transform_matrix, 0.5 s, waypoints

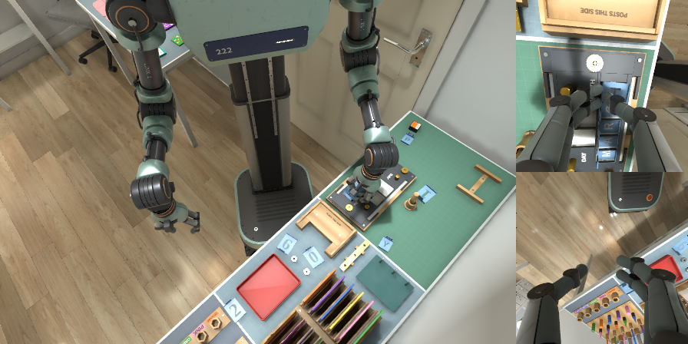R 381 -281 202, 0 0 -100, 0 100 0, 41, tips 0 -30 145, 12 28 147, -12 28 147. L 294 262 51, 0 -12 -99, -81 -58 7, 0, tips 0 8 146, 12 -7 147, -12 -7 147. Base. Camera 738 -23 1069, -50 -2 -87, 12 99 -10
right matrix: -1.000 0.000 -0.002 0.381 0.000 1.000 0.000 -0.281 0.002 0.000 -1.000 0.202; gripper: 0.041; thumb: 0.000 -0.030 0.145; index: 0.012 0.028 0.147; middle: -0.012 0.028 0.147
left matrix: 0.581 -0.814 -0.003 0.294 -0.808 -0.576 -0.122 0.262 0.098 0.073 -0.993 0.051; gripper: 0.000; thumb: 0.000 0.008 0.146; index: 0.012 -0.007 0.147; middle: -0.012 -0.007 0.147
base: 0.000 0.000 0.000

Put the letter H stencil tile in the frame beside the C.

right matrix: -1.000 0.000 -0.002 0.381 0.000 1.000 -0.001 -0.280 0.002 -0.001 -1.000 0.202; thumb: 0.000 -0.029 0.146; index: 0.012 0.029 0.147; middle: -0.012 0.029 0.147
left matrix: 0.583 -0.812 0.023 0.296 -0.810 -0.584 -0.052 0.266 0.055 0.012 -0.998 0.048; thumb: 0.000 0.002 0.144; index: 0.012 -0.002 0.145; middle: -0.012 -0.001 0.145
